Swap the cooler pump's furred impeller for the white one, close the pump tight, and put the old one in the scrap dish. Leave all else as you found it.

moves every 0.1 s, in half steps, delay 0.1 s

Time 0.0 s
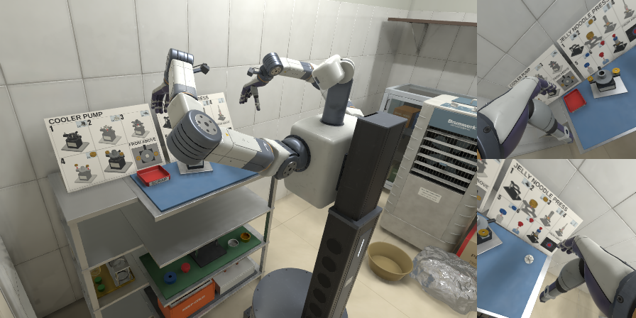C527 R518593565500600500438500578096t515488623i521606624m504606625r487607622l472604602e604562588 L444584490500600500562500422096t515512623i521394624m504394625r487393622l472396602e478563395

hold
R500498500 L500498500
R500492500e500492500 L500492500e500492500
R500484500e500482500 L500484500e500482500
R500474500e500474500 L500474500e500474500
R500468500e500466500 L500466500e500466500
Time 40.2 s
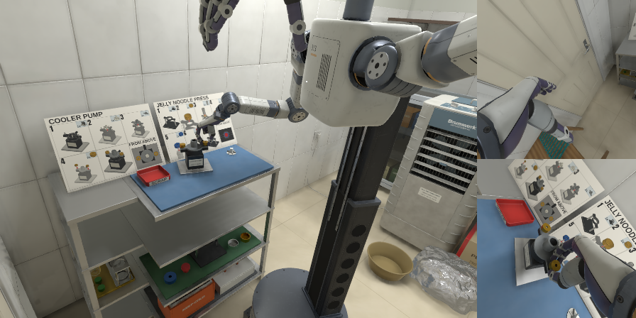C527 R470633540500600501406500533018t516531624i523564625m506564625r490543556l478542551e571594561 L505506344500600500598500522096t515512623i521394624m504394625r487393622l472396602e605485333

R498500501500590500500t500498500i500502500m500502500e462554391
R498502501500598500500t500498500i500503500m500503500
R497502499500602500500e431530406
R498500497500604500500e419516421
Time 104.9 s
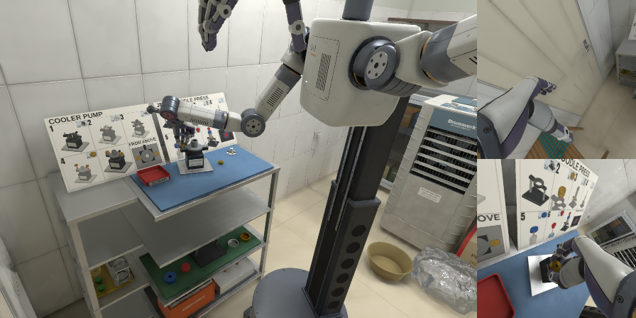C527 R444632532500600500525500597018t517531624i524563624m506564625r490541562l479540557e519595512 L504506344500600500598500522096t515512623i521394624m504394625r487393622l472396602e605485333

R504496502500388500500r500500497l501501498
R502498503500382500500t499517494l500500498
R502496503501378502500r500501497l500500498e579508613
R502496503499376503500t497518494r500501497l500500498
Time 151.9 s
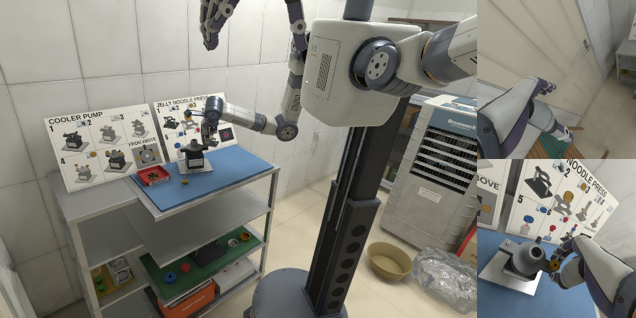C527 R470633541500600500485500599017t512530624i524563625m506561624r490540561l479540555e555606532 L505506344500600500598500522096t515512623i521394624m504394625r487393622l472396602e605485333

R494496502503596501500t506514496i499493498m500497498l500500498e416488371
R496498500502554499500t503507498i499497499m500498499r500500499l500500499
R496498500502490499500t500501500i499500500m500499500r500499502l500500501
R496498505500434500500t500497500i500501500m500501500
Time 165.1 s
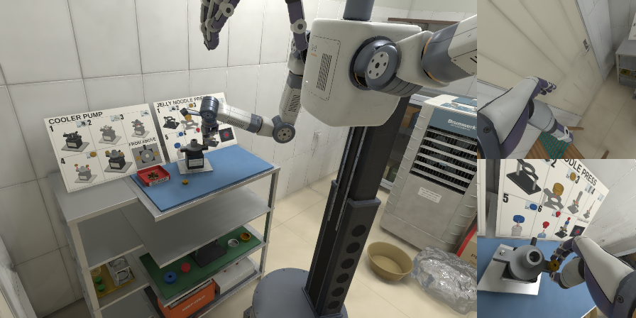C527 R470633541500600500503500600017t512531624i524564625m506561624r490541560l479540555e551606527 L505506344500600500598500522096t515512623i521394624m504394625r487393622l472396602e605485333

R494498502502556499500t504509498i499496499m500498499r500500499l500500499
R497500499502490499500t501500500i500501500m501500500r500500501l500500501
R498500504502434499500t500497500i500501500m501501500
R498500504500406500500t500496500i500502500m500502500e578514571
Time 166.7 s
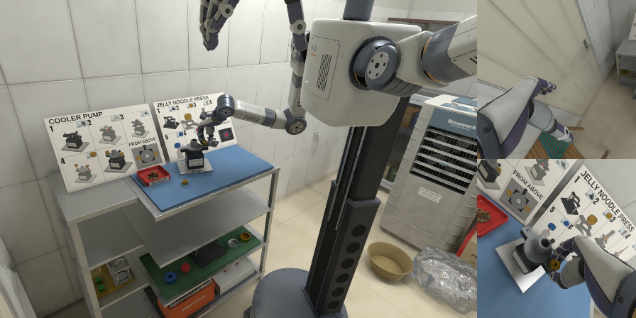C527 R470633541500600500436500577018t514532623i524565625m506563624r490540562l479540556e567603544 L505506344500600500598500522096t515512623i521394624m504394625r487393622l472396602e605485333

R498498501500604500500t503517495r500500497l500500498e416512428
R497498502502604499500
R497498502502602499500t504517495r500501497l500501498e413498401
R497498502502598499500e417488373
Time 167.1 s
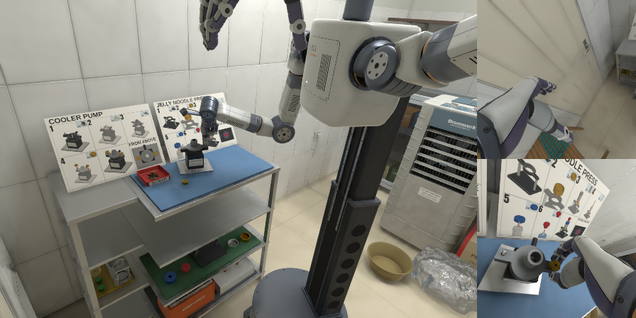C527 R470633541500600500502500600018t513531624i523564625m505563624r490540559l479540553e551606527 L505506344500600500598500522096t515512623i521394624m504394625r487393622l472396602e605485333

R498498501t502509498i500496499m500497499r500500499
R500500500502490499500t500501500i500501500m500501500r500499501l500499501
R500500504502434499500t500497500i500502500m500501500
R502500503500408500500t500496500i500503500m500502500r500500501e580514570
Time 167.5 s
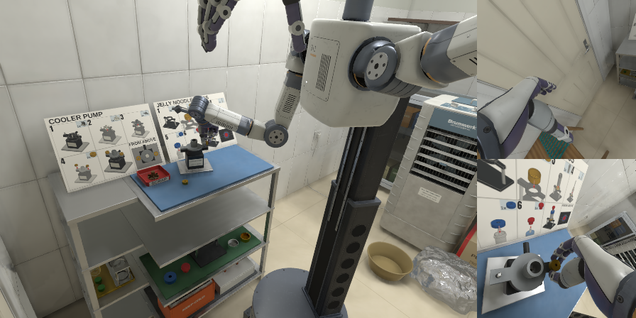C527 R469633540500600500523500597020t513530624i523566625m505564625r490540558l478540553e543605512 L504506344500600500598500522096t515512623i521394624m504394625r487393622l472396602e605485333

R502500503500400500500i500502500
R501500502500396500500i499500500e583492627
R500500500500396500500t500499500i500499500m500501500r500500501l501500501e576476642
R503500501500396500500r500500502l501500502
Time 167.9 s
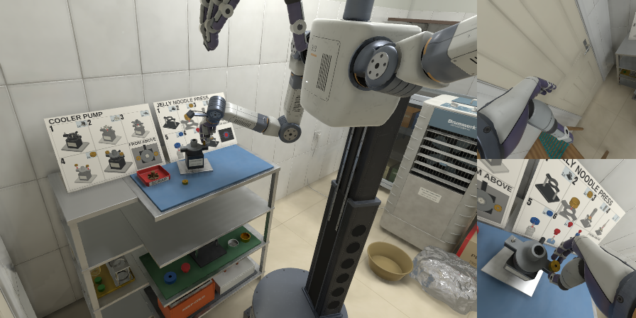C527 R470633541500600501455499589025t513527624i523567625m505566625r490540559l478539553e558606529 L505506344500600500598500522096t515512623i521394624m504394625r487393622l472396602e605485333

R503500501498400501500t502502500i501500500m501500500r500500507l501500506
R501500502498404501500t502508498i500498499m501497499r500500505l500500504e543442624
Rt501502500i500499500m501500500r500500505l500500504
R500498500498510501500t501508498i500496499m500497499r499500500l500500499
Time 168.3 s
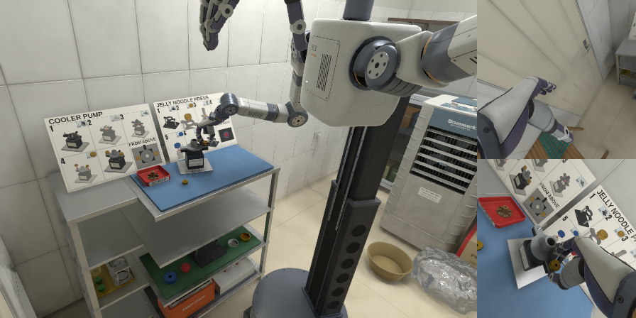C527 R470633541500600502409500541021t515529623i524566625m506565624r490540564l479539558e570598555 L505506344500600500598500522096t515512623i521394624m504394625r487393622l472396602e605485333

R499500498498566501500t501514496i499492498m500494498r500500497l500500497
R498500497500592500500t502517495i499491498m500492498r500500497l501500497
R496500498500602500500t503517495i499491498m500493498r500500497l501501498e439542385
R497500499500606500500r500500497l501501498e423524416
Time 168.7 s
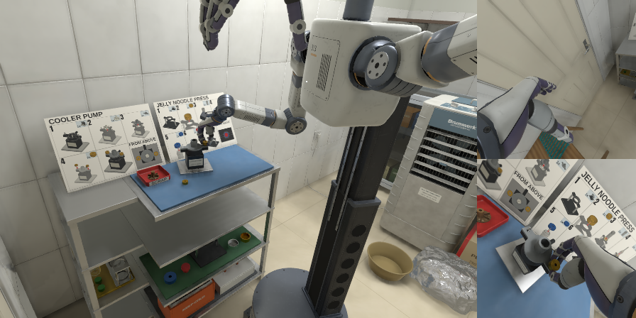C527 R470633541500600500435500576018t513531623i524565625m506563624r490540562l479539556e567602545 L505506344500600500598500522096t515512623i521394624m504394625r487393622l472396602e605485333

R497500502500606500500i498491497l500500498e416512428
R497500502502604499500t505516495i498490497m499493497r500500497l500500498
R497498502502602499500t505517495r500501497l500500498e413498401
R495498503502598499500e416488371
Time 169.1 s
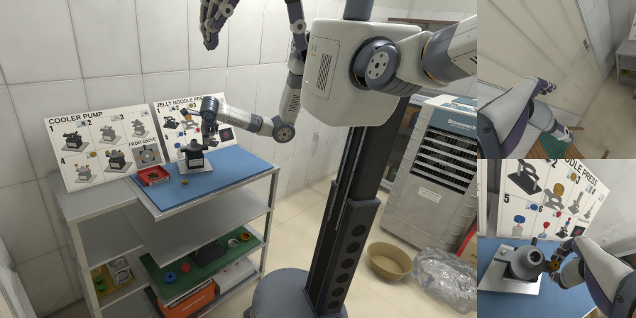C527 R470633541500600500502500600017t513531624i524564625m506562624r490540559l479540554e552606527 L505506344500600500598500522096t515512623i521394624m504394625r487393622l472396602e605485333

R497500502502574499500t505518494i499492498m500495498l500501498e432482382
R498500501502540499500t506519494r499501498
hold
hold
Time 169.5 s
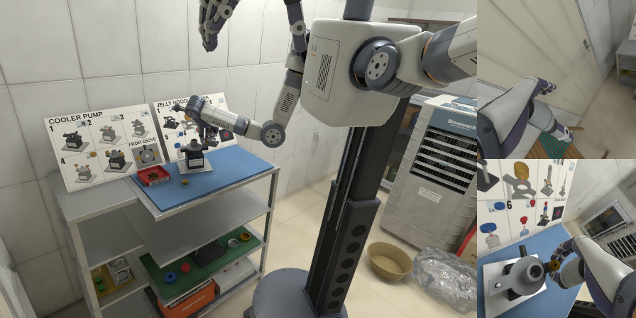C527 R470633540500600500543500590017t513531623i524565625m506563624r490541557l478541551e539604507 L505506344500600500598500522096t515512623i521394624m504394625r487393622l472396602e605485333

R499500503500500500500t506517495i498491497m500494498r500502499l500501499
R498500504500496500500t504513496i499493498m500495498r500501500l500501500
R498500504500468500500t501504499i500497499m500498499l500500501e527510539
R498500504500436500500t499499500i500501500m500501500r500499500l500499501
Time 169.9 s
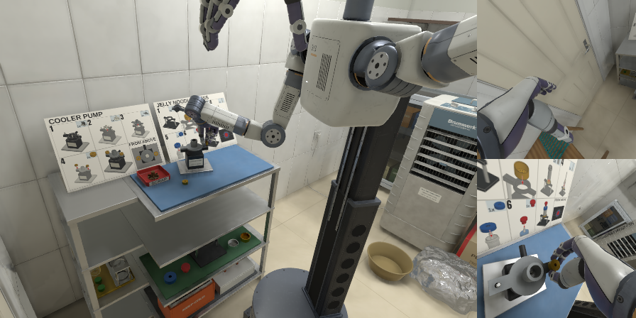C527 R470633540500600500541500591018t514531624i524565625m506563624r490543556l478542551e539604507 L505506344500600500598500522096t515512623i521394624m504394625r487393622l472396602e605485333

R500500504500412500500t499497500i500503500m500503500r500499500e576518575
R500500504500402500500t500498500
R501500502500398500500i500501500e583500613
R501500502500396500500e580484637
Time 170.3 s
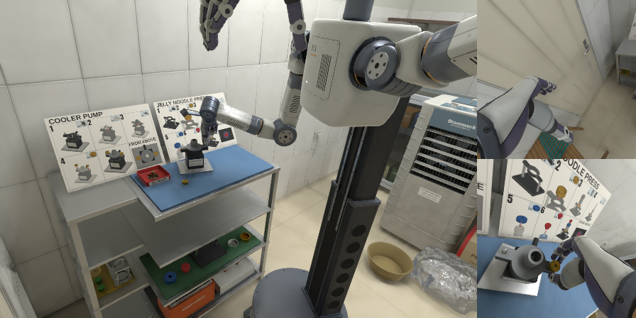C527 R470633541501600500480500598024t513527624i524568625m506566624r490542556l478541552e552607521 L505506344500600500598500522096t515512623i521394624m504394625r487393622l472396602e605485333

R503500501500396500500
R503502501498396501500t502503500i500496500m501497501r500499510l501498508e565458629
R501500502498402501500t502504500i499499500m501500501r500499509
R501500502498418501500t502511498i499495499m500497499r500500505l501499504
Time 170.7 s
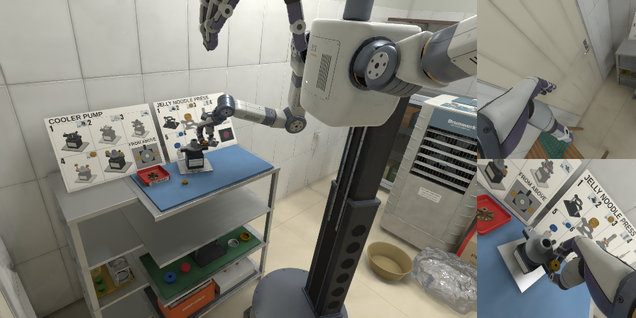C527 R470633541500600501420500560022t514528624i524566625m506565625r490540562l478539556e567602547 L505506344500600500598500522096t515512623i521394624m504394625r487393622l472396602e605485333

R500500500498476501500t502517495i499492498m500494497r500501498l501501498
R498500501498542501500t501517494i499491497m500493497r500500497
R497500499498584501500t500517494i499490497m500492497r500500497l501501498e466548398
R498500501500600500500r500500497l500500498
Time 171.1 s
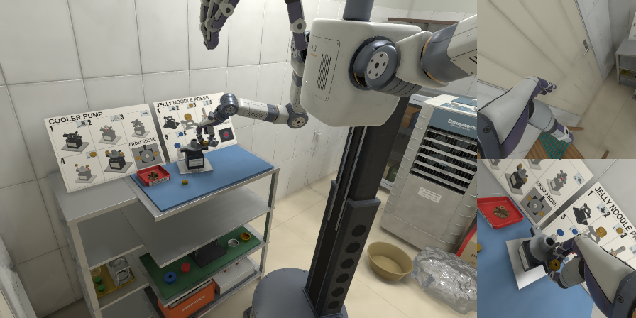C527 R470633541500600500418500557018t515531624i524565625m507564624r490541562l479540556e570599553 L505506344500600500598500522096t515512623i521394624m504394625r487393622l472396602e605485333

R498500501502606499500l500500498e429532403
R498500501502604499500t502517495r500501497l500500498e417518422
R498498504502604499500l500501498
R499498503500604500500
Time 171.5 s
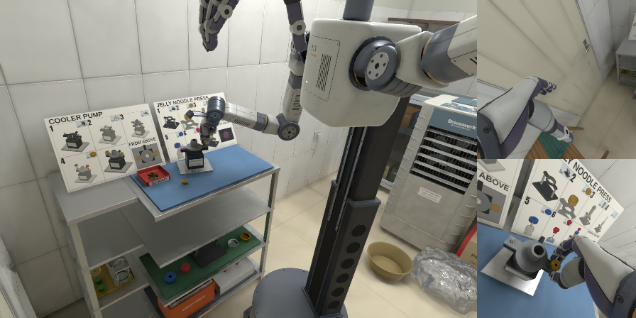C527 R470633541500600500475500597018t514531624i524564625m507564624r490541559l479540554e557605534 L505506344500600500598500522096t515512623i521394624m504394625r487393622l472396602e605485333

R498498504500600500500t503519494i498493498m499493498r500501498l500501498e418494389
R499498503502586499500t502514496i499495499m500495499e426486379
R501500502501524497500t501505499i500498500m500498500r499500500l500499500e477494448
R501500502502460499500t501499500i501501500m500501500r500499501l500499501
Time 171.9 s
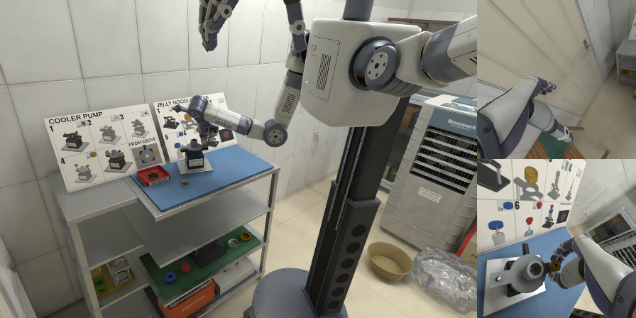C527 R469633541500600500536500593018t513531624i524564625m506564625r490542557l478541551e542605512 L504506344500600500598500522096t515512623i521394624m504394625r487393622l472396602e605485333

R502500503502416499500t500496500i500502499m500502499
R502500503500402500500e584512580
R501500502500398500500e585500615
R500500500500396500500e581484638
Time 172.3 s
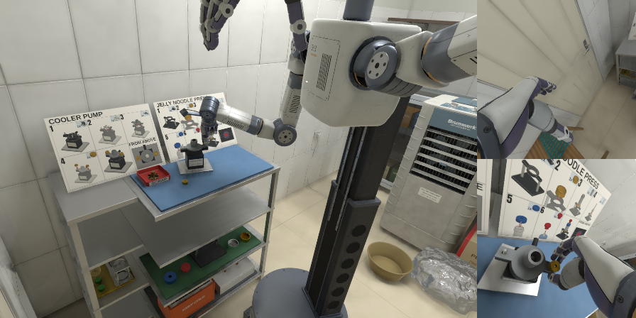C527 R470633541501600500481500598024t514527624i524566624m506566624r490541558l478540552e552607520 L505506344500600500598500522096t515512623i521394624m504394625r487393622l472396602e605485333

R502500499500396500500
R503500501498396501500t501504500i500498501m500497501r500499508l501499507e566458631
R503500501498400501500
R501500502498416501500i499497501
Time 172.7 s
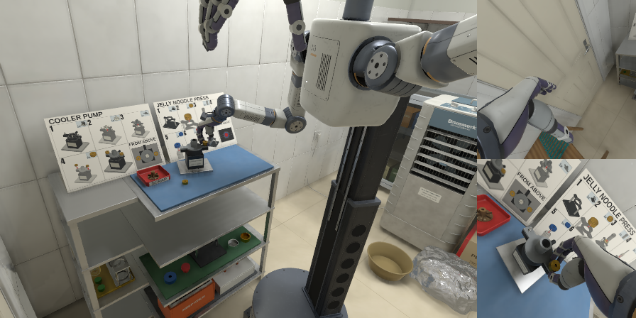C527 R470633541500600501420499561022t514528624i524566625m506565625r490540562l479539556e567602546 L505506344500600500598500522096t515512623i521394624m504394625r487393622l472396602e605485333

R500500500498478501500t501503499i499500499m500500499
R499500498498540501500t501510497i499496498m500497498r500500498l500500498
R498500497498582501500t502516495i499493497m500494497r500500497e466550398
R498500497500598500500t503517495i499492498l501500497
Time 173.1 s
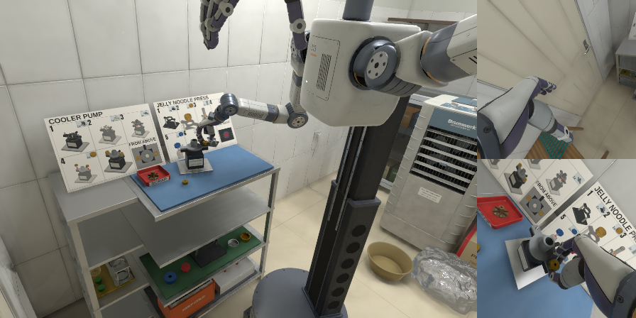C527 R470633541500600501418500557019t513530623i524565625m506563624r490540564l479539558e570598554 L505506344500600500598500522096t515512623i521394624m504394625r487393622l472396602e605485333

R496498498500604500500m499494498r500500497l501501497e430532400
R497498499500606500500t504517495i499491498m499493498r500500497e419516421
R496500500500606500500l500500498
R496498500502606499500r500500497l500500498
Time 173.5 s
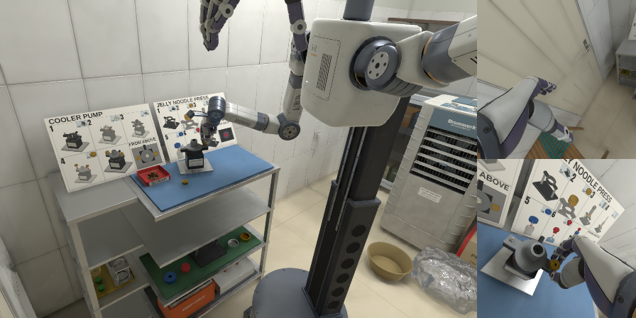C527 R470633541500600500475500597017t513531623i524565625m506562624r490540561l479540555e558605534 L505506344500600500598500522096t515512623i521394624m504394625r487393622l472396602e605485333

R495498503502600499500t505518495l500500498e414496387
R495498503502584499500t504514496i499494498m500496498e426486379
R497500502502524499500t502505499i500498500m500499500r500500501l500500501e476494447
R498500501502460499500t501499500i500502500m500501500
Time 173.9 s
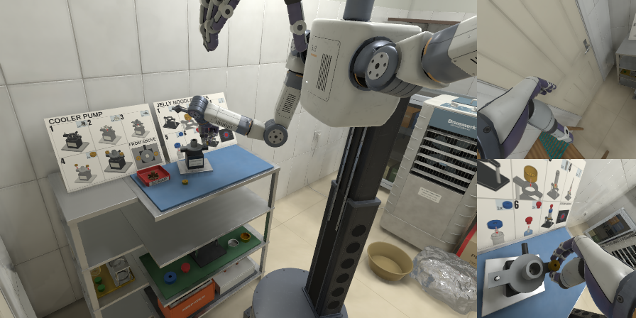C527 R470633540500600500536500593017t512531624i524564625m506562624r491540558l479540553e542605512 L505506344500600500598500522096t515512623i521394624m504394625r487393622l472396602e605485333

R500500504500418500500t500496500i500503500m500502500
R500500504500402500500e584512580
R499500503501398502500e583500616
R500500500500396500500i500499500e579484639
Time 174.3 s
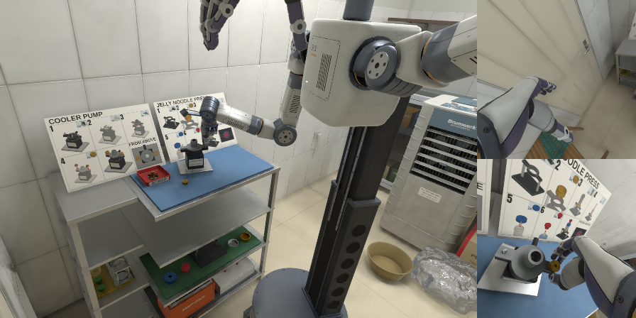C527 R470633541501600501481500598024t512527624i524568625m506565624r491540560l479540554e552607520 L505506344500600500598500522096t515512623i521394624m504394625r487393622l472396602e605485333

R503500501500396500500
R503500501498396501500t503503501i499496501m501499501r499500506l500499505e564458630
R503500501498402501500t503504500i499499500m501500500
R501498502498416501500t504512498i499496499m500495499r500501503l500500502
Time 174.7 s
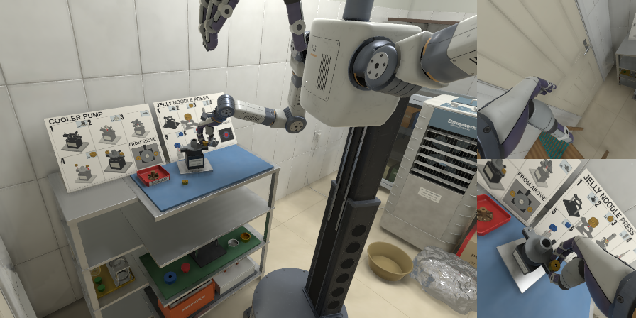C527 R470633541500600501420499560022t513528624i524566626m506565625r490540563l478539557e567602547 L505506344500600500598500522096t515512623i521394624m504394625r487393622l472396602e605485333

R500500500498478501500t503518494i499492497m500491497r500500497l501501498
R498500501498542501500t501517494i499490497m500491497r500500497
R497500499498584501500t500515495r500500497l501501498e466548398
R497500499500600500500t500517495r500500497l500500498
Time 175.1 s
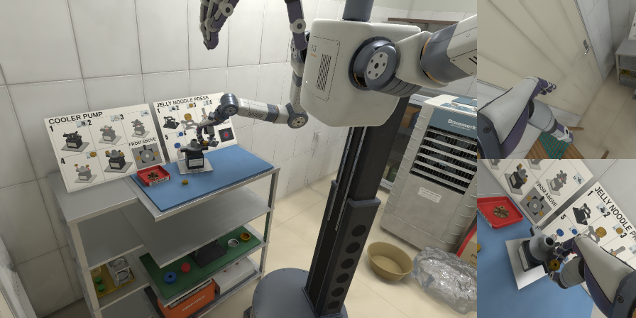C527 R470633541500600500418500557018t515531624i524565625m507563625r490540562l479540556e570599554 L505506344500600500598500522096t515512623i521394624m504394625r487393622l472396602e605485333

R497500499499604498500t501518495i498491498m499492497l500500498e430532400
R497500499499606498500t502518494r500500497l500500498e418518419
R498500501502606499500m499491497r500501497l500501498
R498500501502604499500t503516495i499493498m500492497l500501498
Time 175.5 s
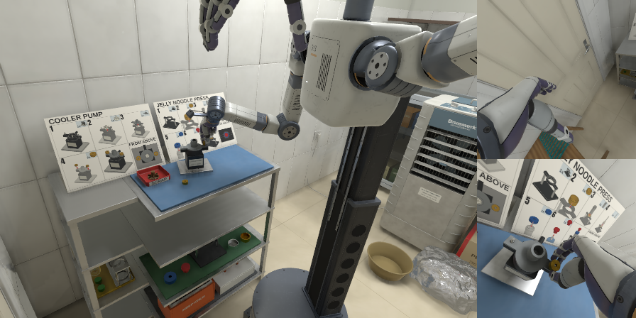C527 R470633541500600499475501597018t513531624i523564625m506563625r490540559l478540554e558605534 L505506344500600500598500522096t515512623i521394624m504394625r487393622l472396602e605485333

R497498502502600499500t504514496i499494498m500494498l500501498e417496387
R497498502502590499500t503513496i500495498m500495498r500501499e420484371
R500500500501558497500t504512497i500496499m500496498l500501499e446484404
Rt504511497i500497499r500501499
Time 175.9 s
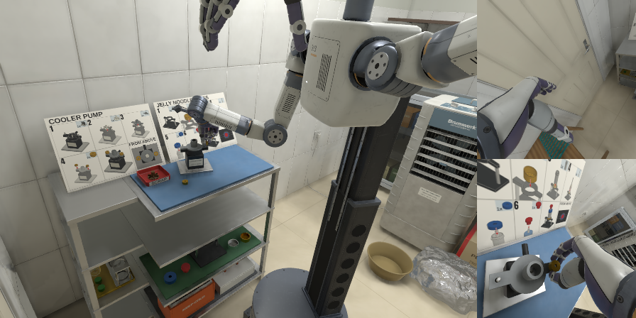C527 R470633541500600500539500592018t513530624i524564625m506563625r490541557l478541551e542605512 L505506344500600500598500522096t515512623i521394624m504394625r487393622l472396602e605485333

Rt503512497i499494499m500493498r499501499
Rt503515496i498493498m500493497r499501499
Rt503516495i498492498m500492497
R499500503501484502500t501508498i499497499m500497499e516506525
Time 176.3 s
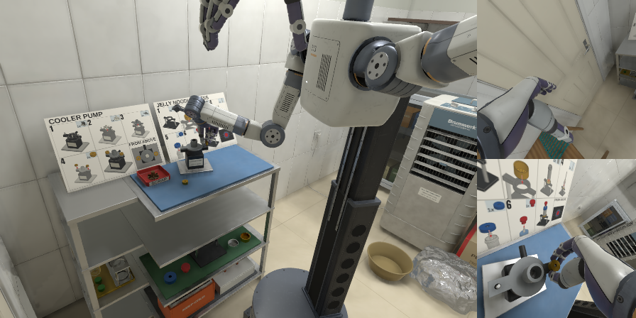C527 R470633541501600500543500590018t514530624i524564625m506563625r490542556l478542551e539604507 L505506344500600500598500522096t515512623i521394624m504394625r487393622l472396602e605485333

R499500503501454502500t500501500i501500500m500501500r501500500e545514552
R501500502500424500500t500498500i501503500m500503500
R501500502500406500500t500497500i501504500m500504500
R501500502500398500500i500503500e587508592
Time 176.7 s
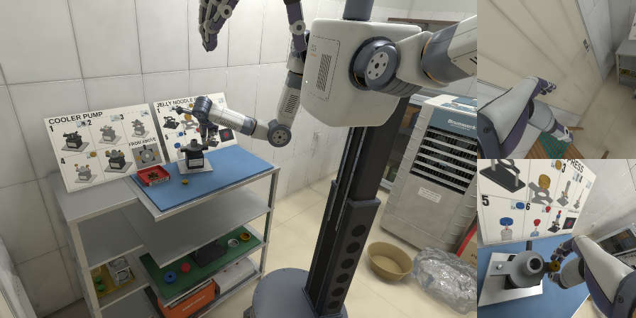C527 R469633541500600500508500600022t514528624i524566625m506565625r490542556l478542551e546606515 L505506344500600500598500522096t515512623i521394624m504394625r487393622l472396602e605485333

R503500501500394500500e583492630
R503500501500396500500e576476642
R503502501497394499500
R502502499497396499500t502503500i499500500r499498510l501497509
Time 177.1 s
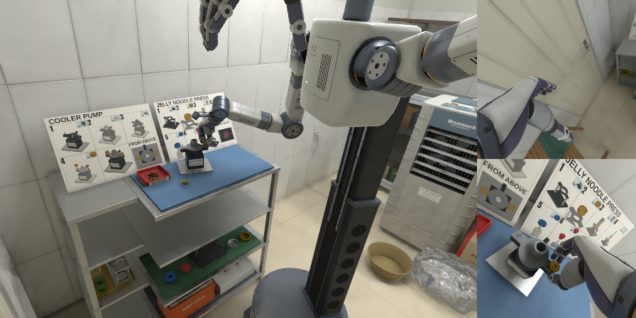C527 R470633541500600501440499580026t514526624i524568625m506567625r491542556l478542551e562605538 L505506344500600500598500522096t515512623i521394624m504394625r487393622l472396602e605485333

R502500499498402501500t502509498i499497499m500497499r499498509l501497507e543440624
Rt502516496i499493498m500494498r500499504l501499503
R498498494498510501500t502519494i500489497m500492497r500500497l500500498
R497498495498566501500t502514496i500493499m500495499r500500497l501500498
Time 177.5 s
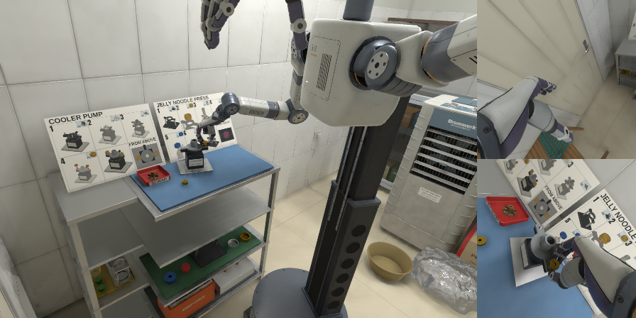C527 R470633542500600501409500540018t514531623i523566625m506563624r490540563l479540557e571595559 L505506345500600500598500522096t515512623i521394624m504394625r487393622l472396602e605485333

R497498495500594500500t503515495i499492498m500497499r500500497l501501498
R496498498500602500500t505516495m500497499r500500497l501501498e440544379
R496500498500604500500t506518495i499491498m500495498l500500498e424524411
R494500499500604500500r500501497l500500498e415512426
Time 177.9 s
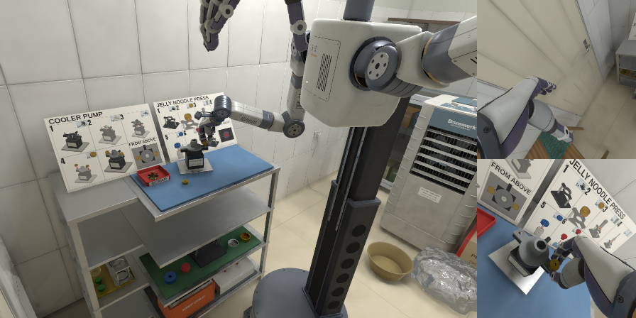C527 R470633541500600500450500587017t512532623i523565625m506562623r490540559l479540554e564604539 L505506344500600500598500522096t515512623i521394624m504394625r487393622l472396602e605485333

R494498502502606499500l500500498
R494498502502604499500
R492498503502598499500t508517495i499493498m500497499r500501499l500501499e416488371
R494500502t504509498i499497499m500498500e448490403
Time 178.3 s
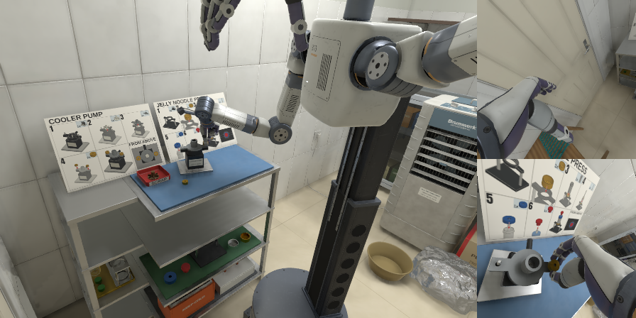C527 R470633541500600500520500598016t511531624i524564625m506561623r490541557l479540552e547606523 L505506344500600500598500522096t515512623i521394624m504394625r487393622l472396602e605485333

R497500499502490499500t501500500i500501500m500499500r500500501l500500501e505502482
R499500503502436499500t500497500i500501500m500501499r500499501
R499500503500408500500t500495500i500502500m500503499
R498500501500398500500e586506590
